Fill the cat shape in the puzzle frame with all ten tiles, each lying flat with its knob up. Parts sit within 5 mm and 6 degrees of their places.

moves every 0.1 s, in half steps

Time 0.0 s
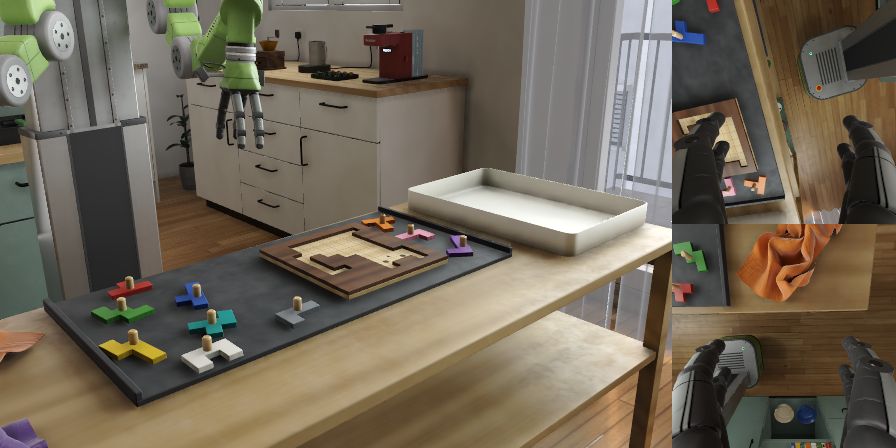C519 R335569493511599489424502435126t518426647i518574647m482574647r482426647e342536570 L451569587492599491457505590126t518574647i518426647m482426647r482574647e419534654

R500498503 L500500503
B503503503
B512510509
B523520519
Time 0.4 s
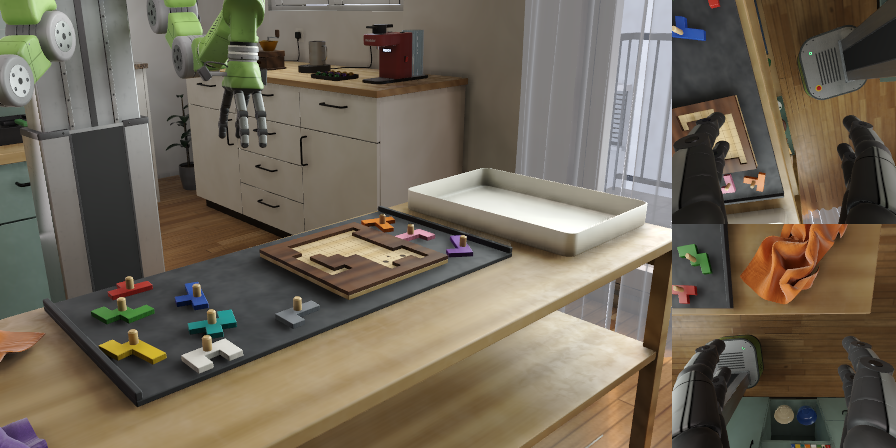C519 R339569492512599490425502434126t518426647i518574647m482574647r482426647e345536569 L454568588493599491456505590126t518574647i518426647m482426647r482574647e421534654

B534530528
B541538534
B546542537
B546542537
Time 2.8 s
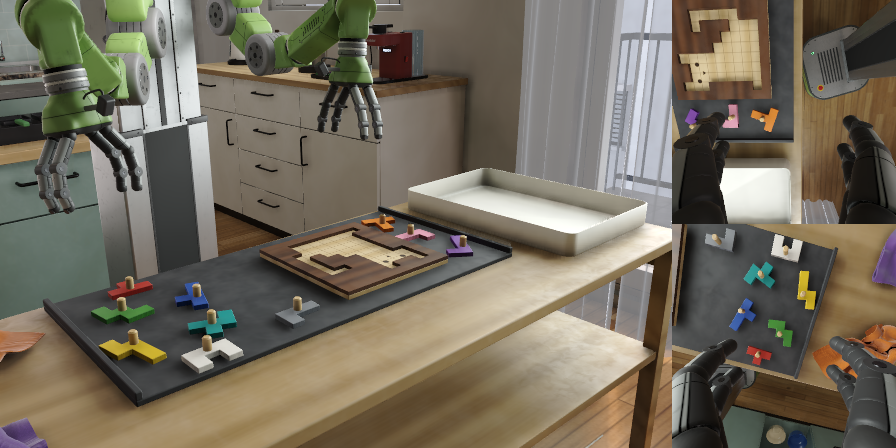C519 R411570491516598491445501416101t518441647i518558647m482558647r482442647e400537567 L507569601494599490440504580126t518574647i518426647m482426647r482574647e462534661

R519512512497478495500t500505500i500489500m500489500r500511500 L526500489500496500500
R523520512497476495500t500506500i500489500m500489500r500511500 L533500493500494500500
R527526514496474493500t500507500i500489500m500489500r500511500 L538500499499492498500
R527526514496474493500t500508500i500489500m500489500r500511500 L543498503499490498500
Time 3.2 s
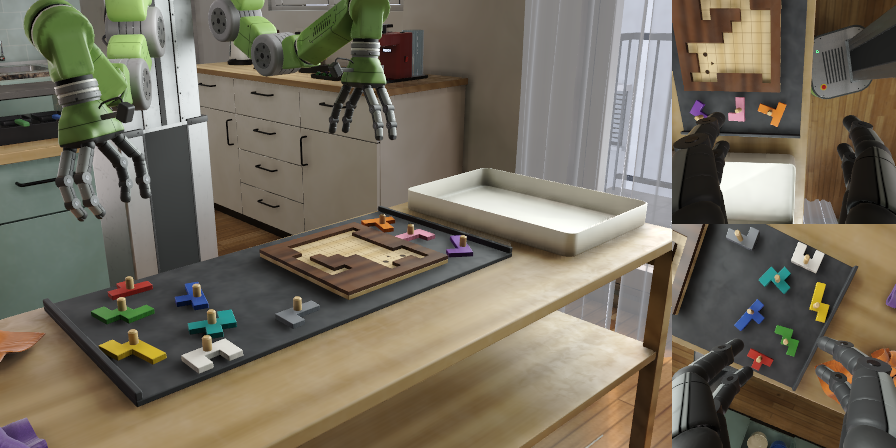C519 R417574493521597492461501408080t518449647i518544647m482544647r482455647e401539570 L515569599494599490437504577126t518574647i518426647m482426647r482574647e467534657

R527526514498472492500t500508500i500489500m500489500r500511500 L547498514499486498500
R528526512498472492500t500509500i500488500m500488500r500512500 L552498523500484500500
R527526507498472492500t500509500i500488500m500488500r500512500 L557500534500480500500
R528528505498472492500t500508500i500488500m500488500r500512500 L560498544499478498500
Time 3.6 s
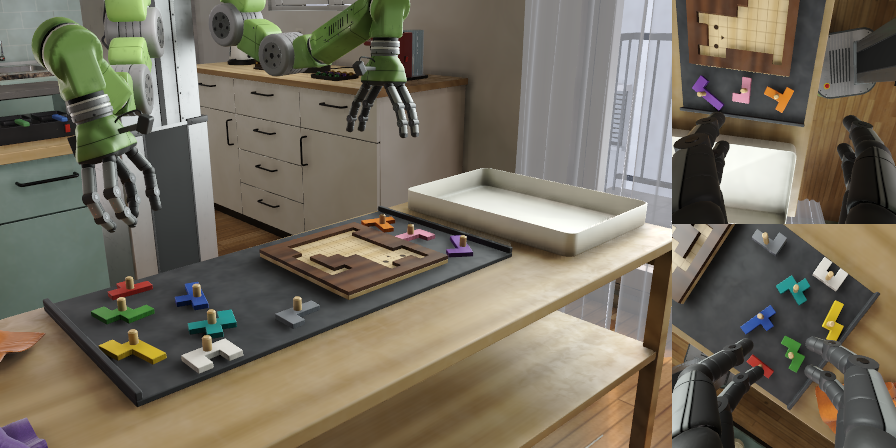C519 R423580495527596496480501402055t518460647i518531647m482531647r482469647e401542571 L526569604495599489427504569126t518574647i518426647m482426647r482574647e471534655

R526528506498472492500t500511500i500494500m500494500r500506500 L564500558499474498500
R526526508498472492500t500512499i500495499m500495499r500505499 L562498568500472500500
R525526511499470491500t500512500 L562498580500470500500
R526526513500470493500t500505498i500489497m500489497r500512497 L559498590502468499500e514496517
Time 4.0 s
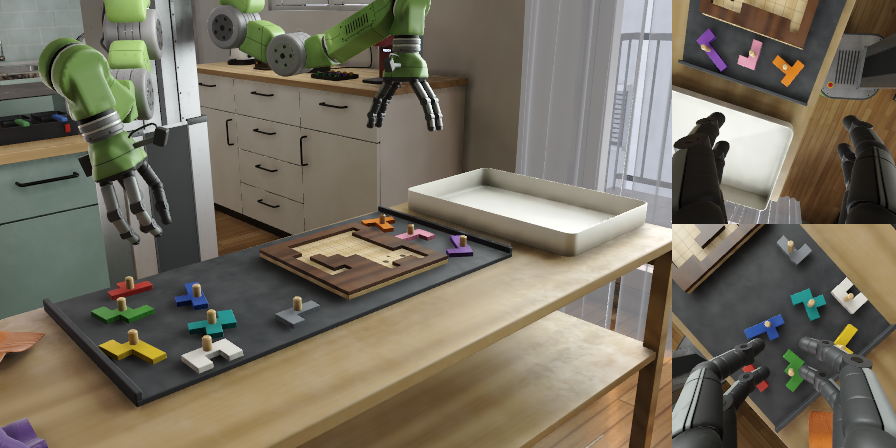C519 R428585496533594501500501400035t518473647i518525646m482525646r482475646e401544570 L539569618497599488415504553126t518574647i518426647m482426647r482574647e475534657

R525528515500472493500t500501500i500499500m500499500r500501500 L554500598502466499500e512496521
R525528515499472491500t500503500i500498500m500498500r500502500 L549500604502466499500e510498522
R525528515499472491500t500511498i500490497m500490497r500510497 L539500607502466499500e507500524
R525524515500472493500t500501501i500503501m500503501r500497501 L532498606502466499500e506500522
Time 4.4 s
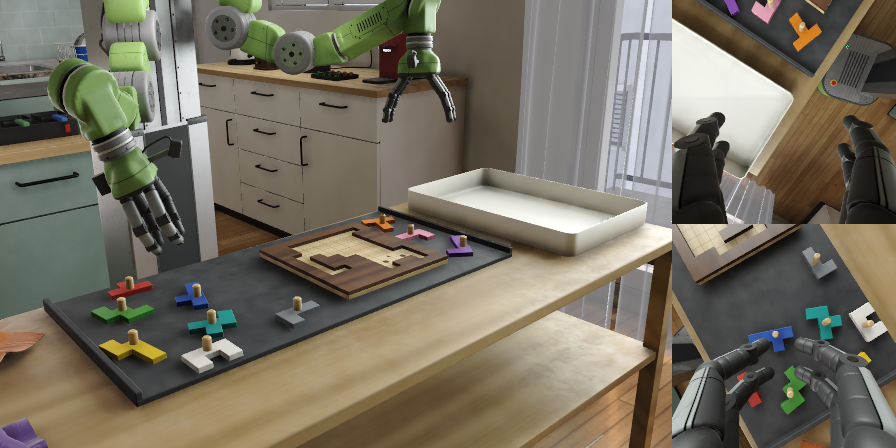C519 R434591499537593508521501402021t518480645i518517645m482517645r482483645e402545570 L549569639500599488405504531126t518574647i518426647m482426647r482574647e478533661

R525526523502472492500t500499500r500496501 L524498602502468499500e505500520
R523528524502472492500t500496501 L517500594502472499500e502500520
R522526522500474493500 L510500582502476499500e501498518
R520522518501476495500i500501500m500501500 L505500569502480499500
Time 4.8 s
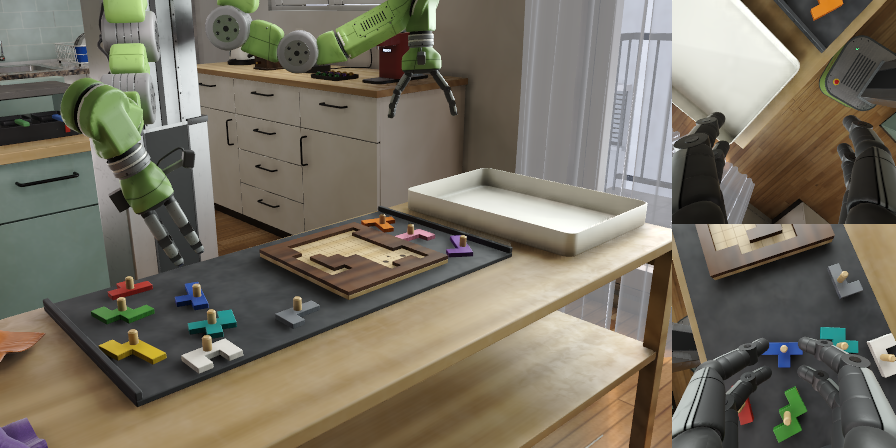C519 R439597504539591517539500408032t518476646i518524647m482524647r482477646e403546569 L552569657503599488401504512126t518574647i518426647m482426647r482574647e478533666

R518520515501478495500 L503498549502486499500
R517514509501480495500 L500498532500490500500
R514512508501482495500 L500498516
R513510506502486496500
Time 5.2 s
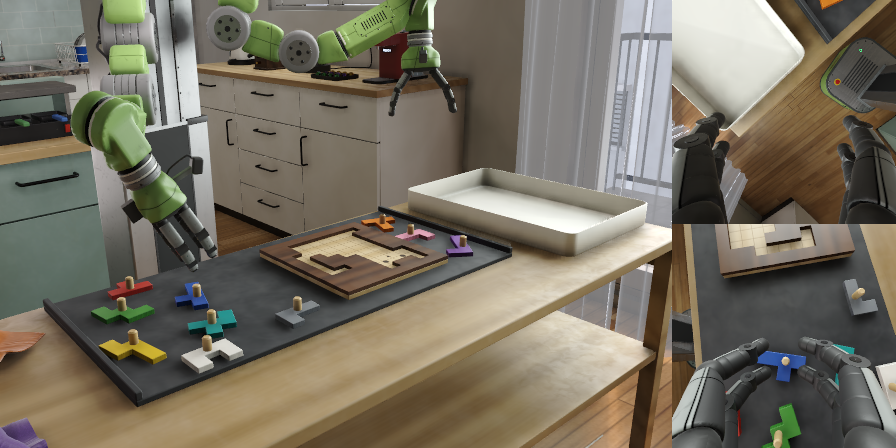C519 R443600506539589524551500414032t518476646i518524647m482524647r482477646e404546567 L553569663503599488400504506126t518574647i518426647m482426647r482574647e478533667

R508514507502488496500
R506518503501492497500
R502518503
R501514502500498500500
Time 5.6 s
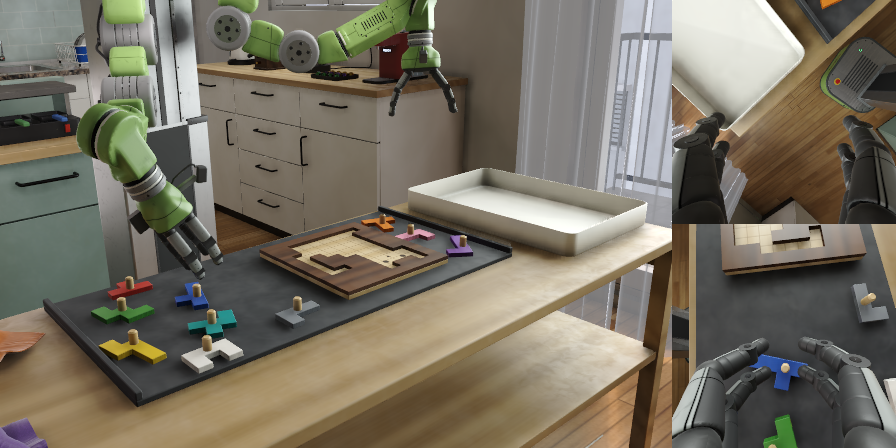C519 R444604507539588526555500417032t518476646i518524647m482524647r482477646e404547566 L553569663503599489400504506126t518574647i518426647m482426647r482574647e478533667

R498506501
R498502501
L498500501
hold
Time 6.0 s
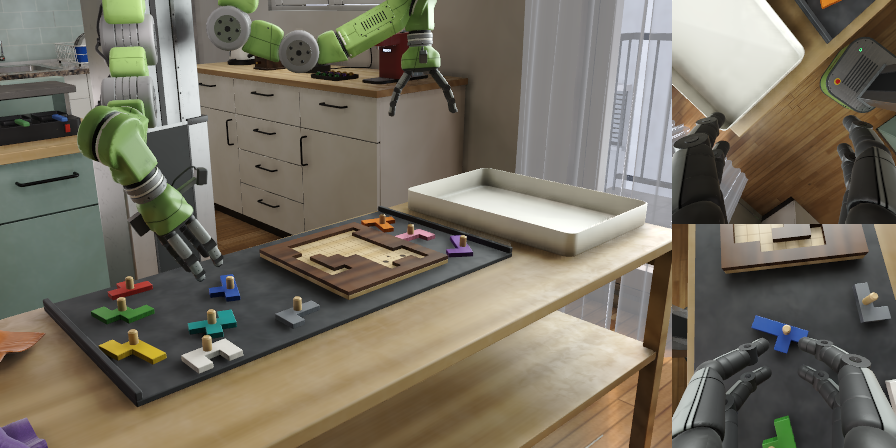C519 R444604506539588527556500417032t518476646i518524647m482524647r482477646e404547565 L553569663503599489400504506126t518574647i518426647m482426647r482574647e478533667

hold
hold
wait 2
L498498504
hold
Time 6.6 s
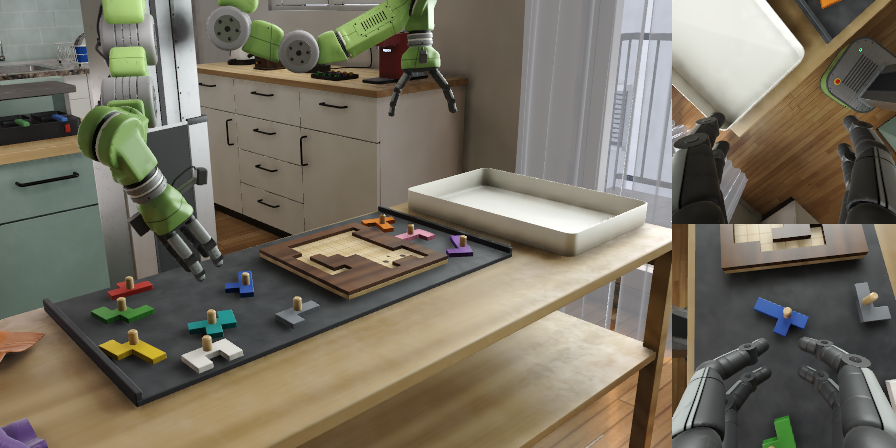C519 R444604506539588527556500417032t518476646i518524647m482524647r482477646e404547565 L553569663503599489400504506126t518574647i518426647m482426647r482574647e478533667

hold
hold
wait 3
R500488504
R504480507500498500500
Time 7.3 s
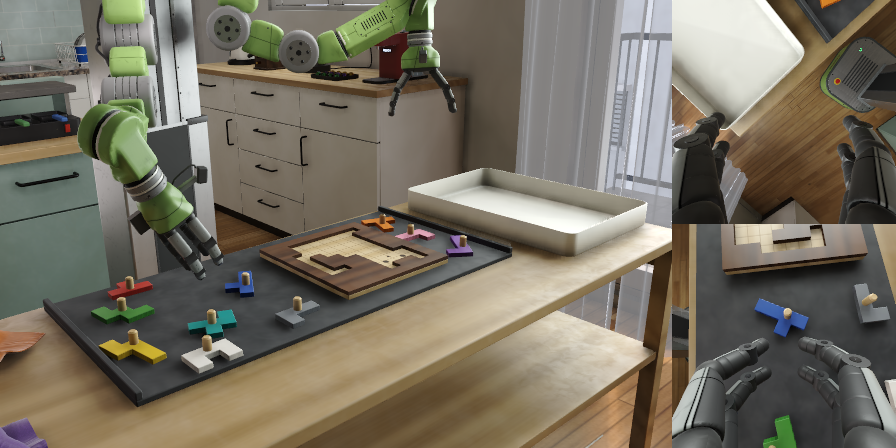C519 R444604507539588527556500417032t518476646i518524647m482524647r482477646e404547566 L553569663503599489400504506126t518574647i518426647m482426647r482574647e478533667

R516474512500494500500
R530476520500488500500
R545484529500482500500e513490502
R556494532500480500500e514492501
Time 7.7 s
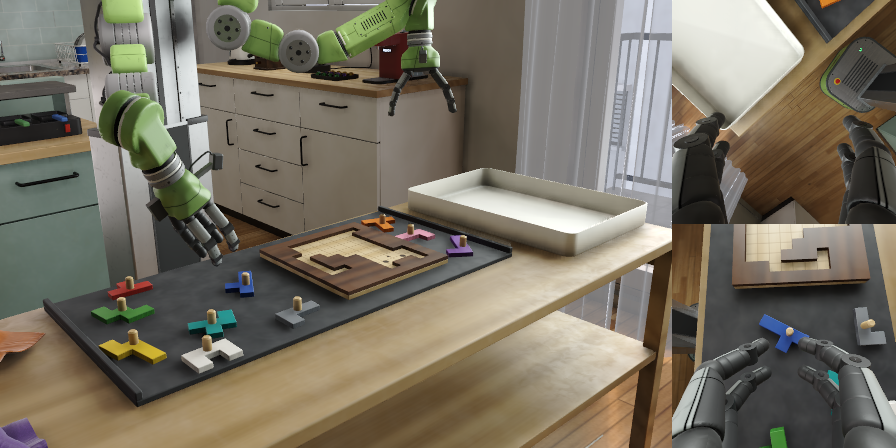C519 R451599511536588530563500423032t518476646i518524647m482524647r482477646e406545566 L553569663503599489400504506126t518574647i518426647m482426647r482574647e478533667

R557500534499480498500e516498500
R550504531499480498500e515502498
R538510526502484499500e512504497
R527518519502490499500e510504497
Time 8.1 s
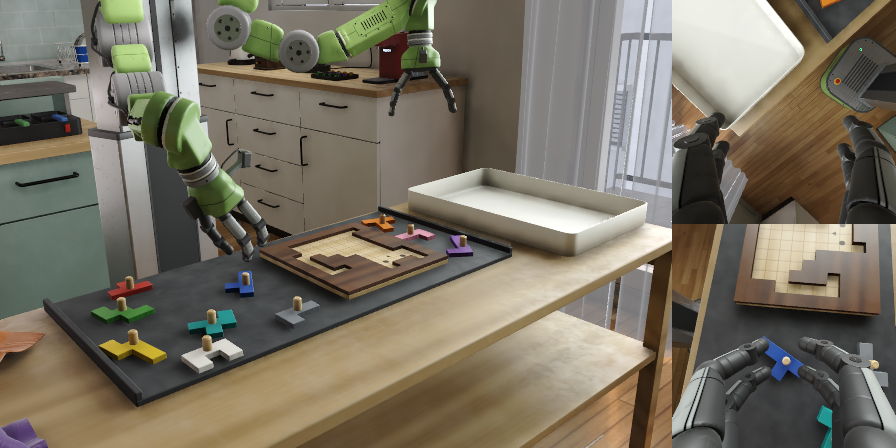C519 R460600517532588534572500431032t518476646i518524647m482524647r482477646e409545566 L553569663503599489400504506126t518574647i518426647m482426647r482574647e478533667

R515520510499494498500
R505516504
hold
hold
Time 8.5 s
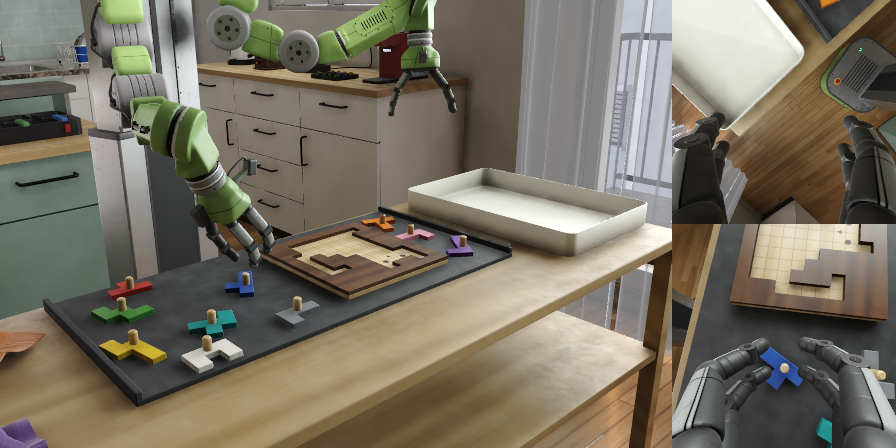C519 R463604518532588534574500433032t518476646i518524647m482524647r482477646e409546566 L553569663503599489400504506126t518574647i518426647m482426647r482574647e478533667

hold
R498512501t500504500i500495500m500495500r500504500
R499526503
R499534503t500504500i500495500m500495500r500505500
R498532501t500504500i500495500m500495500r500505500
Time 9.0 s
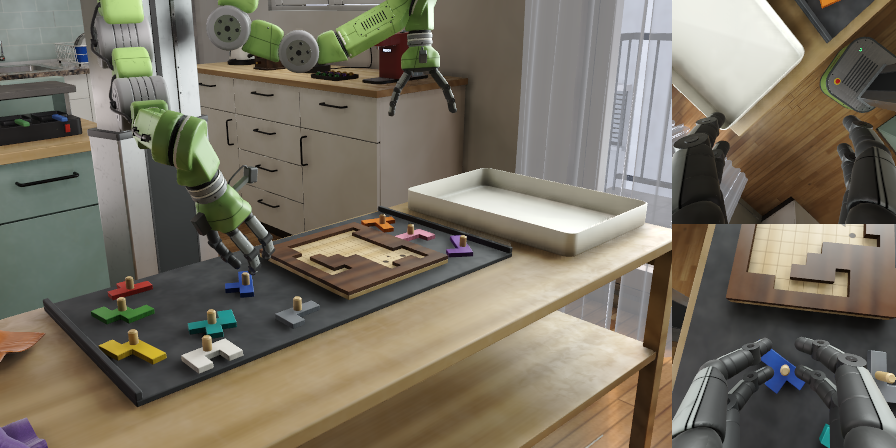C519 R463608518532588534574500433023t518480646i518520647m482520647r482480646e410548566 L553569663503599489400504506126t518574647i518426647m482426647r482574647e478533667

R500526500t500504500i500495500m500495500r500505500
R498520501t500504500i500495500m500495500r500505500
R498512501t500504500i500495500m500495500r500505500
Rt500504500i500495500m500495500r500505500
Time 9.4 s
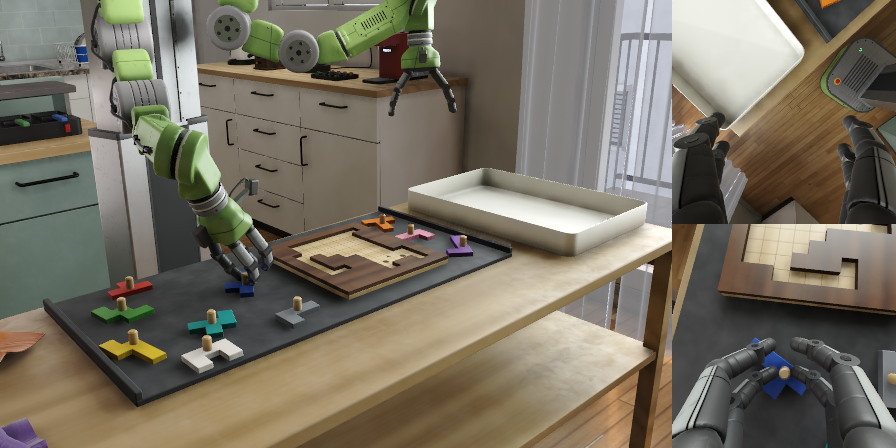C519 R463612518532588534574500433013t518485646i518514647m482514647r482486646e410549566 L553569663503599489400504506126t518574647i518426647m482426647r482574647e478533667

Rt500504500i500495500m500495500r500505500
Rt500504500i500495500m500499500r500499500
Rt500504501i500495500r500499500
Rt500504500i500495499
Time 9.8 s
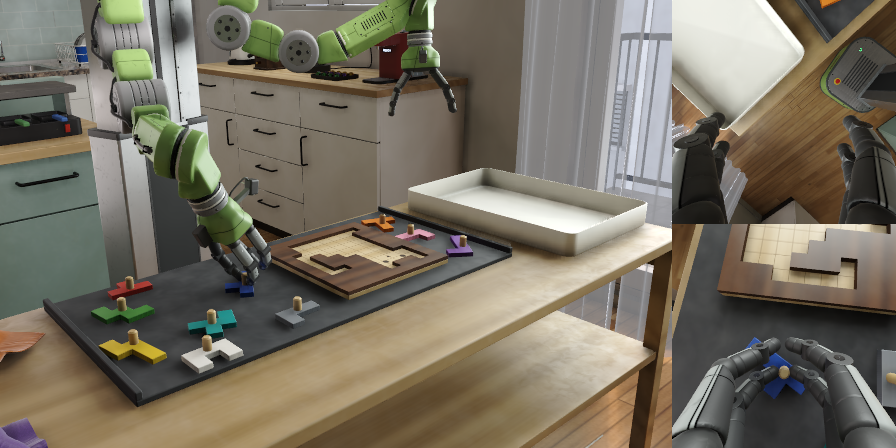C519 R463612518532588534574499433003t518490646i518509647m482513647r482486647e410549566 L553569663503599489400504506126t518574647i518426647m482426647r482574647e478533667

Rt500505500i500495500
Rt500501499i500498499m500497499r500503499
Rt500503498i500495498m500494498r500506498
hold
Rt500504499i500495498m500493498r500506498
hold
R498498501
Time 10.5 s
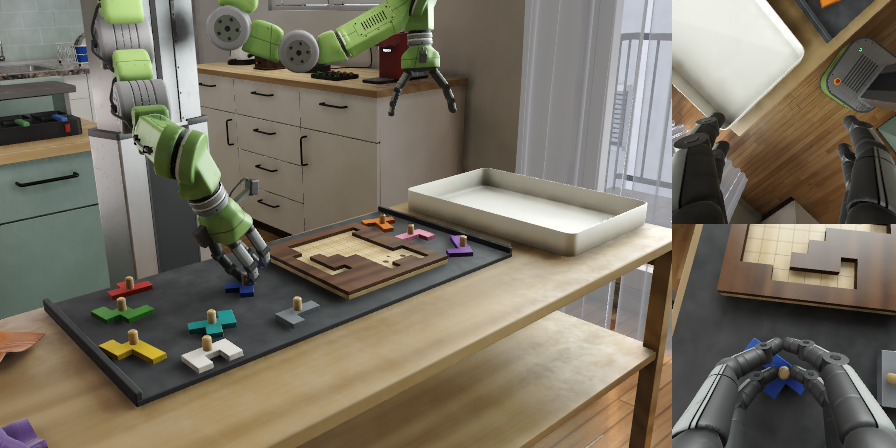C519 R463612518532588534574499433000t518493646i518505646m482512647r482487646e410549566 L553569663503599489400504506126t518574647i518426647m482426647r482574647e478533667

R498488501
R498474501
R498454501
R500442500501498502500
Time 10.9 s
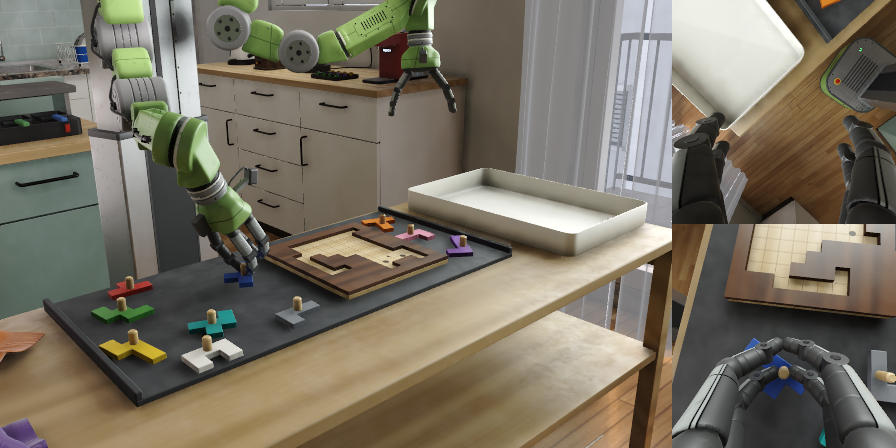C519 R463606518532588534574499433000t518493647i518505646m482512647r482487646e409548566 L553569663503599489400504506126t518574647i518426647m482426647r482574647e478533667

R512438489501488502500
R526444478502478499500t500502498i500496498
R536464470502468499500
R539486468501462502500
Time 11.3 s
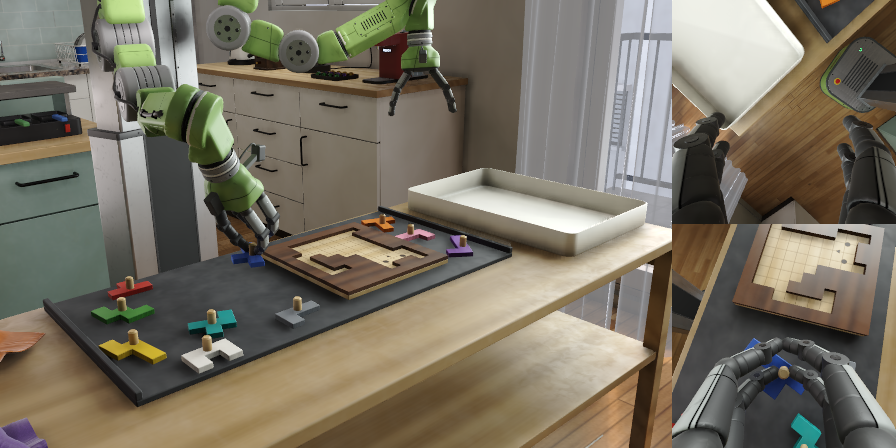C519 R468597514525588540584500446000t518492646i518505646m482512647r482487646e414542558 L553569663503599489400504506126t518574647i518426647m482426647r482574647e478533667

R541498471501460502500t500503499
R540498481500460500500
R534498492499460498500t500503499
R530498499499460498500
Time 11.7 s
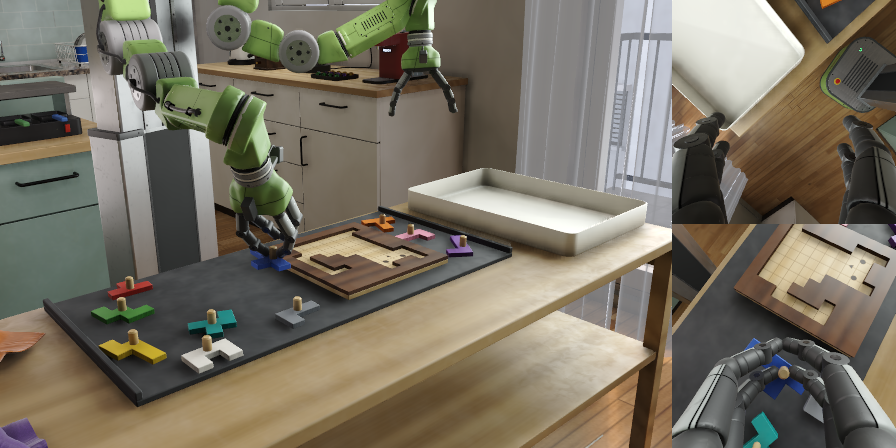C519 R476597510513588546596501472000t518492646i518505646m482512647r482487646e425535547 L553569663503599489400504506126t518574647i518426647m482426647r482574647e478533667

R526498506500460500500
R527498510500458500500
R526498513500460500500
R522498515500460500500
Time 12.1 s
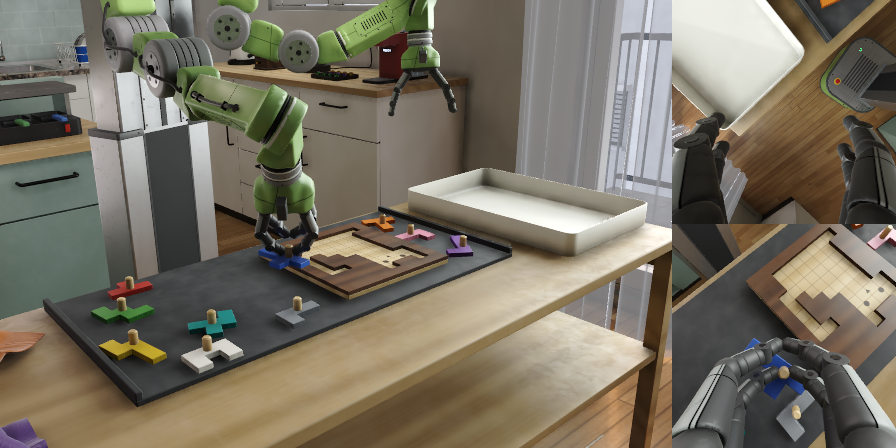C519 R481597512499588548600501501000t518492646i518505646m482512647r482487646e434529542 L553569663503599489400504506126t518574647i518426647m482426647r482574647e478533667

R521498516498460501500
R519498517498460501500t500502499
R517498518500460500500e537492500
R518498519500460500500e536496502 Le503500501
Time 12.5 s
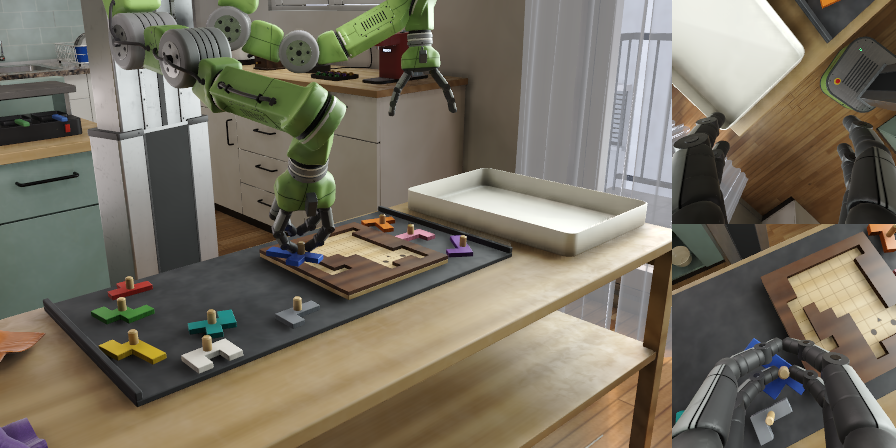C519 R485597515485588546596501529000t518492646i518505646m482512647r482487646e441525541 L553569663504599489400504506126t518574647i518426647m482426647r482574647e478533667

R516498520500460500500e535494505 Le502498499
R515496519500460500500
R514498520500460500500
R514498520500460500500
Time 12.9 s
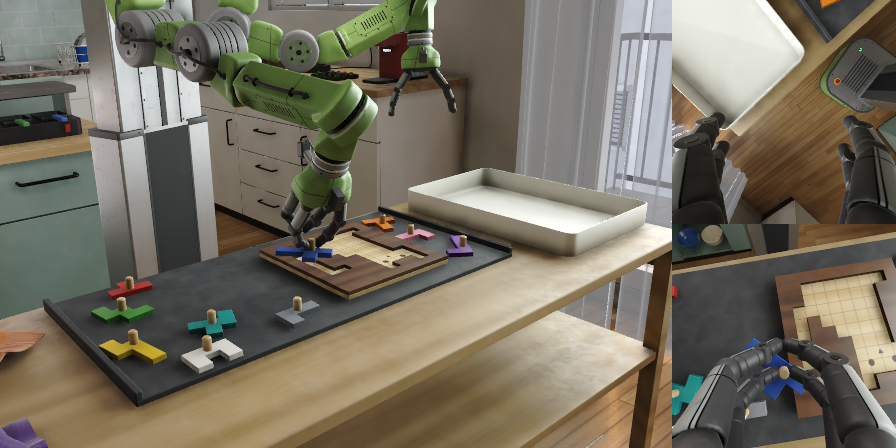C519 R488597519472588539583501555000t518492646i518505646m482512647r482487646e448523543 L553569663503599489400504506126t518574647i518426647m482426647r482574647e478533667

R512498521498460501500
R510498522499460503500
R508498521501460502500
R508498521500460500500
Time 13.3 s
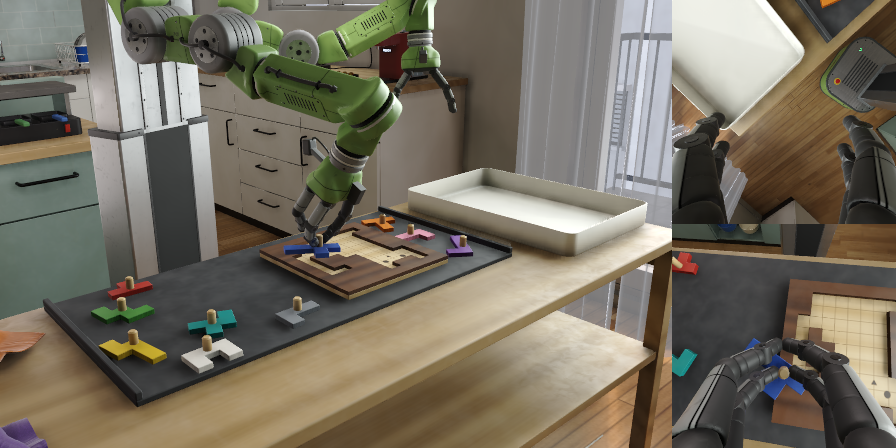C519 R490597522461587530564502576000t518492646i518505646m482512647r482487646e454520546 L553569663503599489400504506126t518574647i518426647m482426647r482574647e478533667

R508498521500460500500i500497499
R507500519500458500500
R509498516500460500500
R509500516498460501500
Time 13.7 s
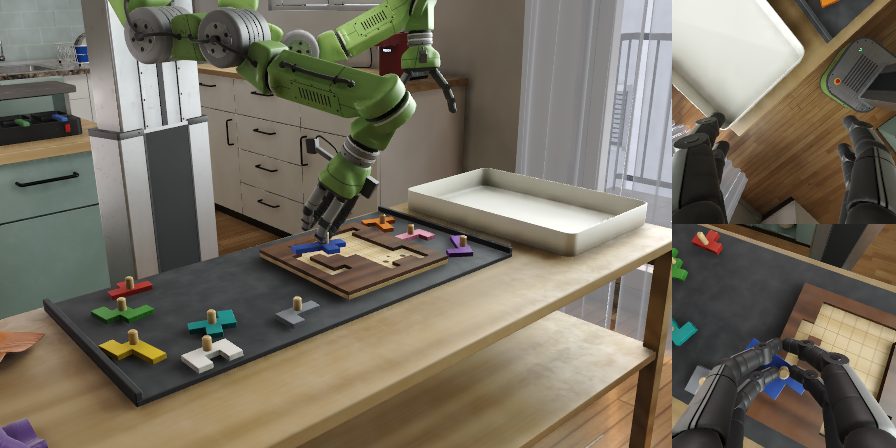C519 R492597526454587518540502592000t518492646i518505646m482512647r482487646e457518551 L553569663503599489400504506126t518574647i518426647m482426647r482574647e478533667

R511498515498460501500i500497498
R511498515500460500500
R511498515500460500500
R510498513500460500500
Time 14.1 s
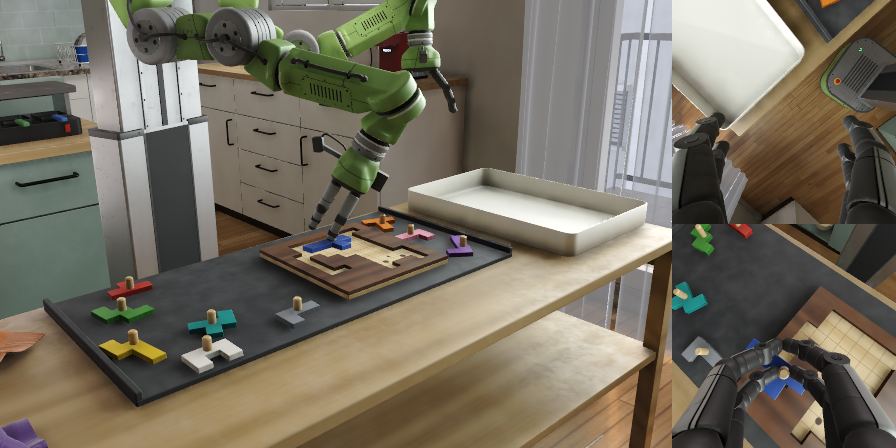C519 R495597528451587504512503599000t518492646i518505646m482512647r482487646e459518557 L553569663503599489400504506126t518574647i518426647m482426647r482574647e478533667

R508498514500460500500
R507498512500460500500
R505500513498458501500
R507500512498460501500
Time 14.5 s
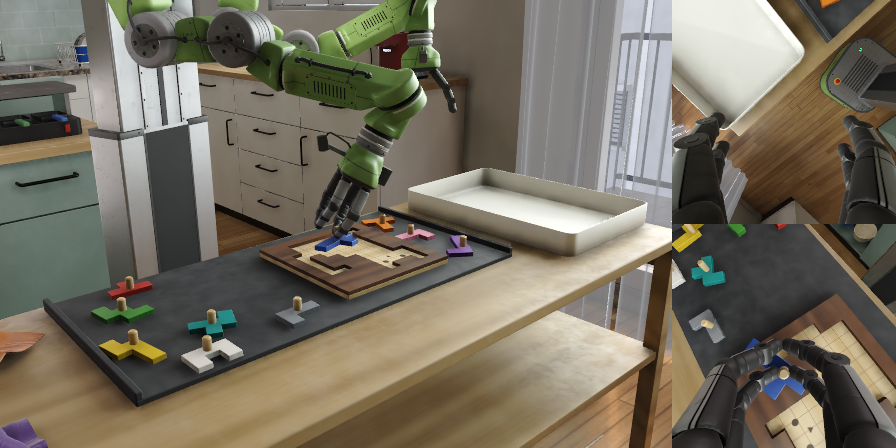C519 R497597530452587489483503599000t518492646i518505646m482512647r482487646e458519563 L553569663503599489400504506126t518574647i518426647m482426647r482574647e478533667

R509498511500460500500
R510498510500460500500 L497498499
R514498508499460498500i500496499
R516500507497460499500
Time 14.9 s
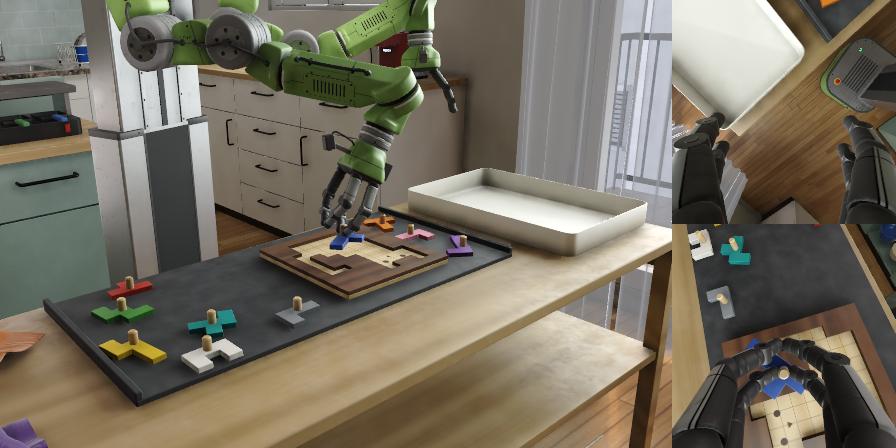C519 R499597532456587477460503591000t518492646i518505646m482512647r482487646e456520568 L553569663503599489400504506126t518574647i518426647m482426647r482574647e478533667

R518498508500460500500
R520498507500458500500t500503499
R520498507500460500500
R520500507497460499500
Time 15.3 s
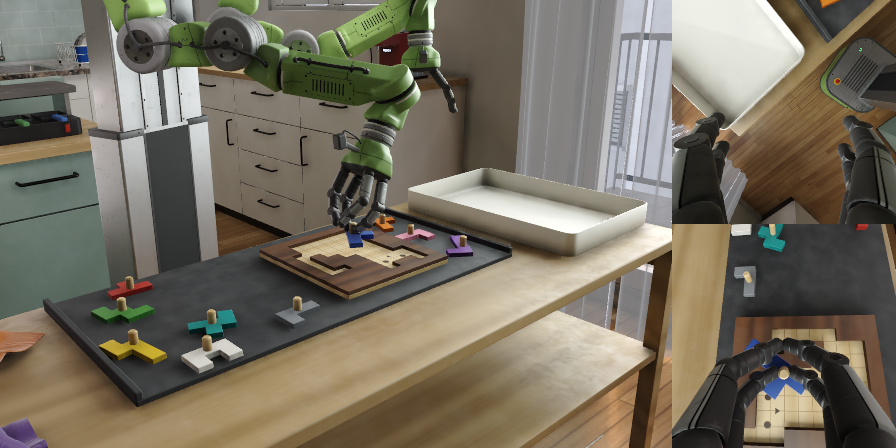C519 R505597533465587464433504574000t518492646i518505646m482512647r482487646e454522572 L553569663503599489400504506126t518574647i518426647m482426647r482574647e478533667

R520500507499460498500
R520498507499460498500
R518498508500460500500
R520498507500460500500
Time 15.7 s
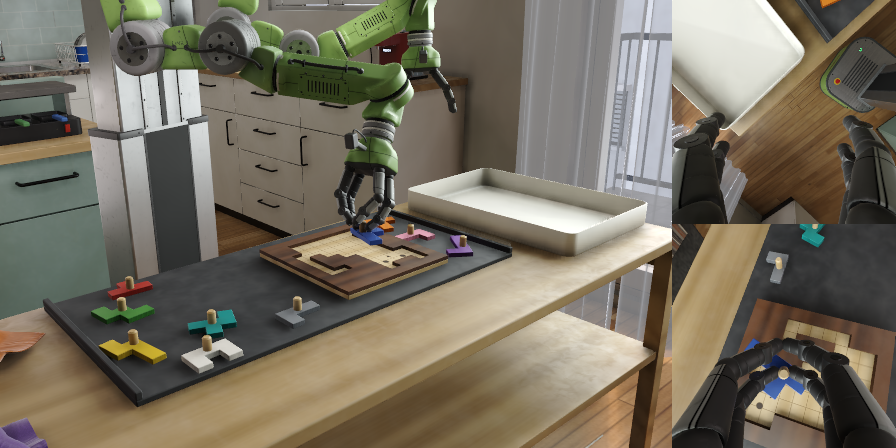C519 R510597534477586455414504552000t518493646i518505646m482512647r482487646e451523576 L553569663503599489400504506126t518574647i518426647m482426647r482574647e478533667

R520500507500462500500t500502499
R518502508499464498500
R516508507499468498500
R512518505499472498500
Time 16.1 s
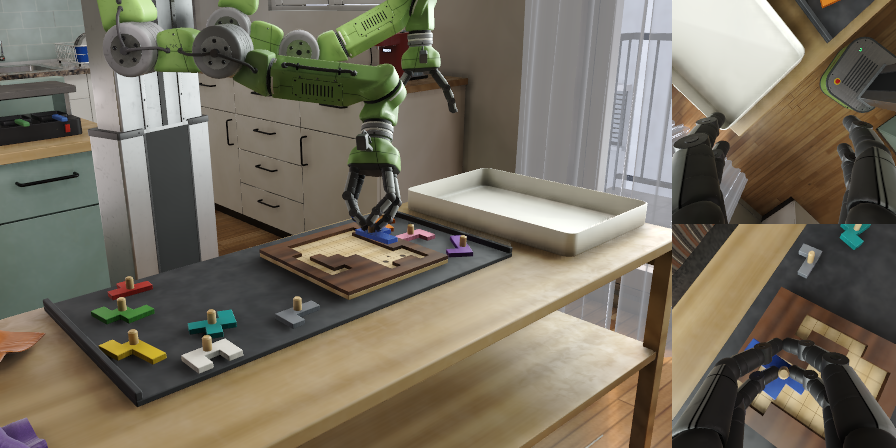C519 R514598535489586451405504529000t518492646i518505646m482512647r482487646e447525578 L553569663503599489400504506126t518574647i518426647m482426647r482574647e478533667

R508532502500480500500
R503540501500490500500
R500536500
R497524499
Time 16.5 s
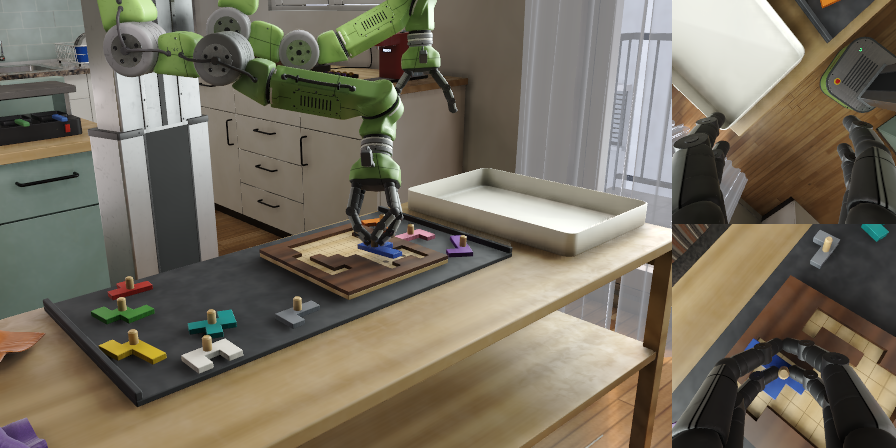C519 R516606536492586450403504523000t518492646i518505646m482512647r482487646e447529578 L553569663503599489400504506126t518574647i518426647m482426647r482574647e478533667

R497512499
hold
hold
hold
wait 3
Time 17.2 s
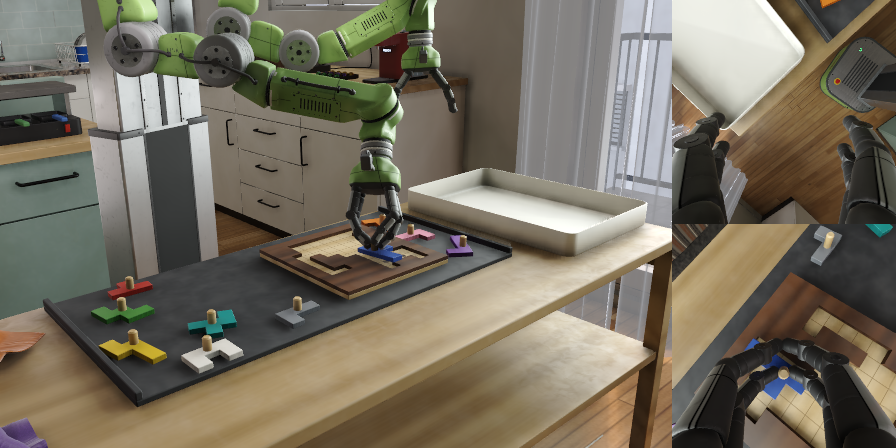C519 R516607535492586450403504523000t518492646i518505646m482512647r482487646e447530578 L553569663503599489400504506126t518574647i518426647m482426647r482574647e478533667

hold
hold
hold
R496498498
hold
R497498499
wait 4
R495500499501500502500e501504497
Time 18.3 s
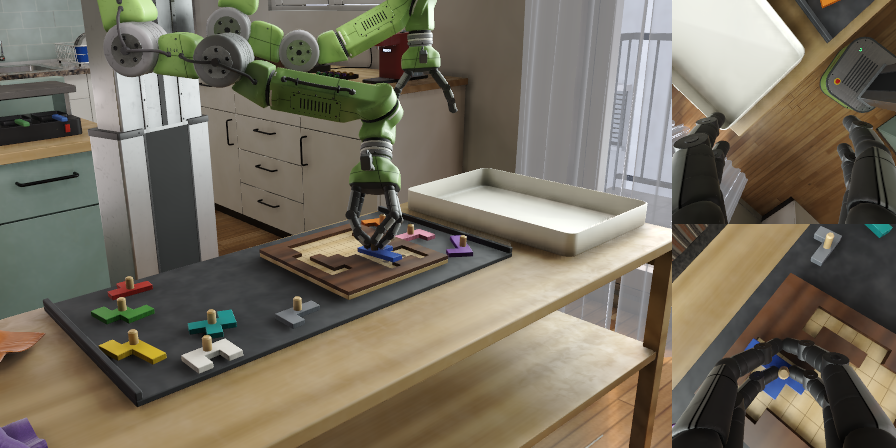C519 R515607535492586450403504523000t518492646i518505646m482512647r482487646e447530578 L553569663503599489400504506126t518574647i518426647m482426647r482574647e478533667

Re501510497
R495502499
R497504499
R497504499
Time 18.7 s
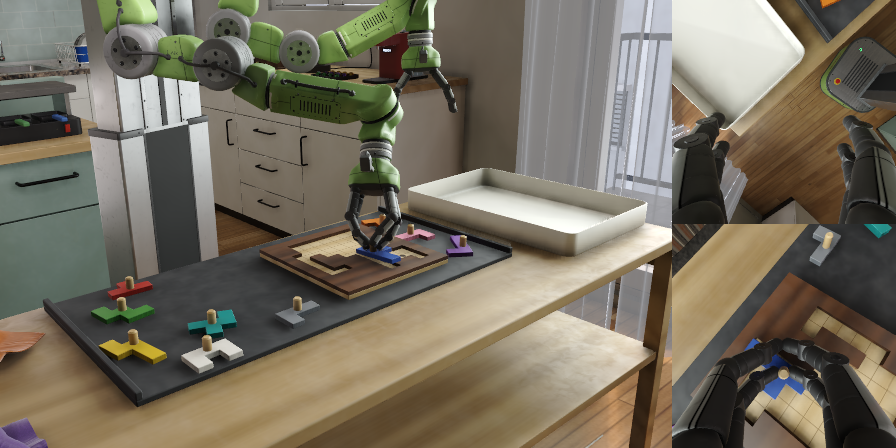C519 R515607535491586450403503523000t518492646i518505646m482512647r482487646e447531578 L553569663503599489400504506126t518574647i518426647m482426647r482574647e478533667

R496502498
R494502497
R495504496504500502500
R498508497507502505500
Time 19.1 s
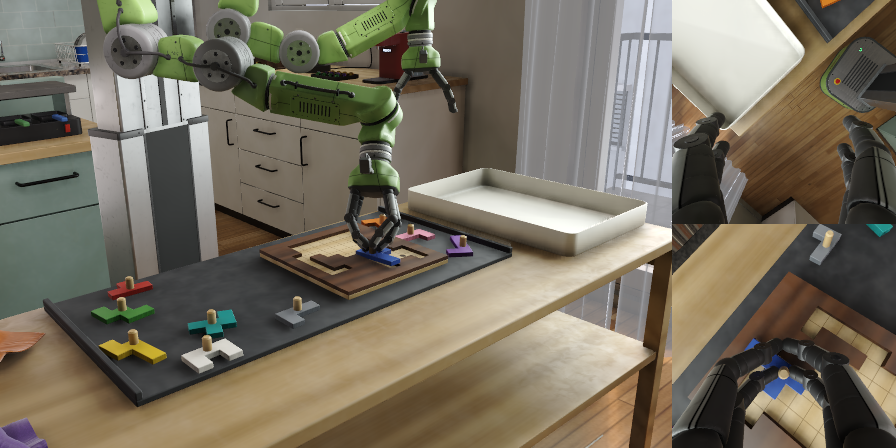C519 R515608535491587451403503523000t518492646i518505646m482512647r482487646e447531578 L553569663503599489400504506126t518574647i518426647m482426647r482574647e478533667

R501506495507502505500
R501504495505500504500
hold
hold
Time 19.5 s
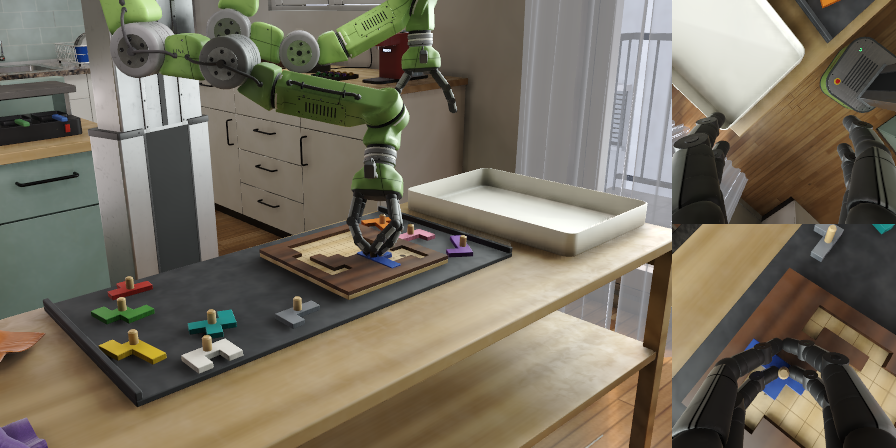C519 R515610534488588454403499524000t518492646i518505646m482512647r482487646e450530576 L553569663503599489400504506126t518574647i518426647m482426647r482574647e478533667

hold
hold
hold
R497500499i500497498
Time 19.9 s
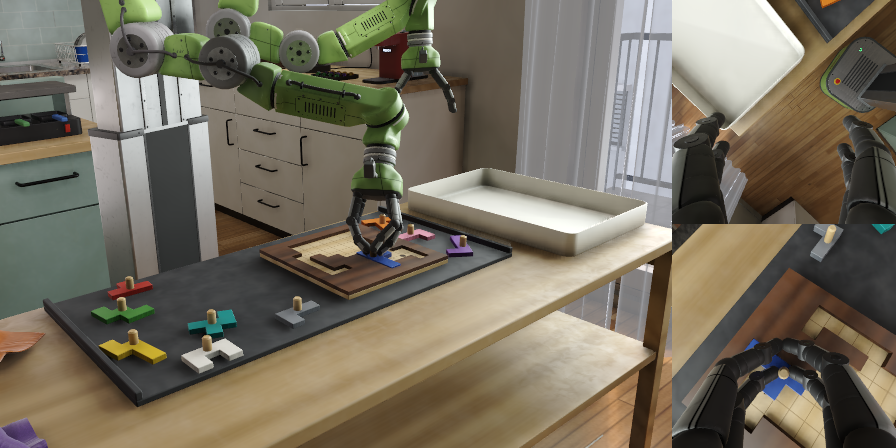C519 R515609534488588454403499524000t518492646i518505646m482512647r482487646e450530576 L553569663503599489400504506126t518574647i518426647m482426647r482574647e478533667

R497502499t500498500i500502500m500498499r500502499
Rt500489501i500512501m500506500r500495500
R497496499t500484501i500518501m500511500r500490500
R497486499t500486500i500517500m500512500r500490500
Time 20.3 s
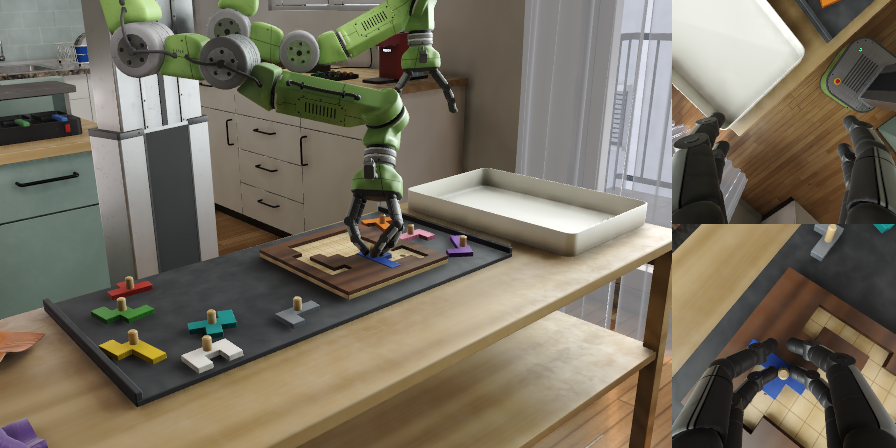C519 R515610534488588454403499524015t518483647i518514647m482516647r482483646e450530576 L553569663503599489400504506126t518574647i518426647m482426647r482574647e478533667

R496472500
R487458498500504500500t500498500i500504500m500504500
R474450494500510500500
R450460490500522500500
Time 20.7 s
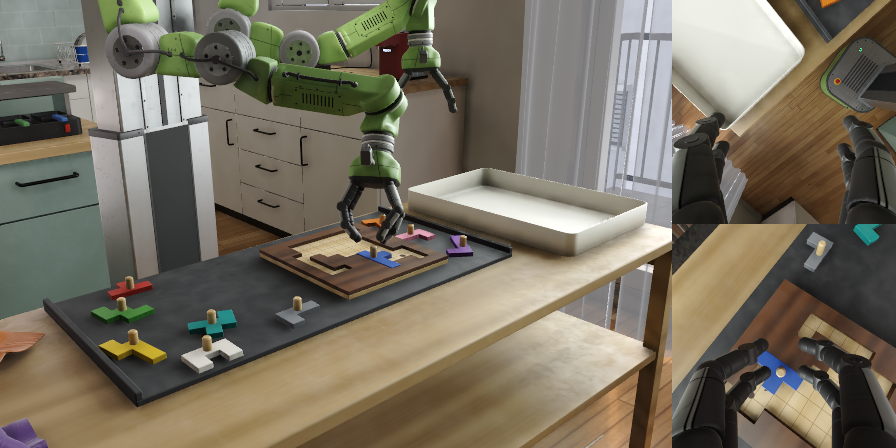C519 R514604534487588454403499525032t518476647i518524646m482524647r482476646e448528576 L553569663503599489400504506126t518574647i518426647m482426647r482574647e478533667

R426478485498532501500
R411492482497538502500
R406498481497540502500
R403500480498542504500
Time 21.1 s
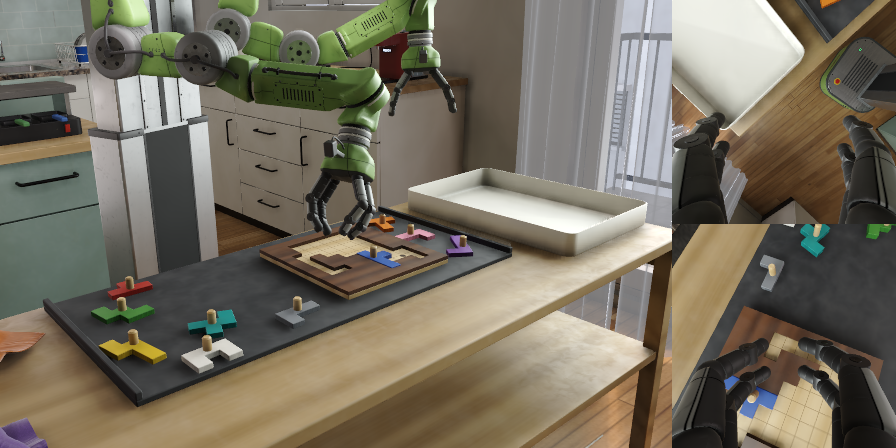C519 R499599531478588457411500546032t518476647i518524647m482524647r482476646e438528576 L553569663503599489400504506126t518574647i518426647m482426647r482574647e478533667

R403500480498542504500
R403500480498542504500
R404502482498542504500
R404500482498544504500
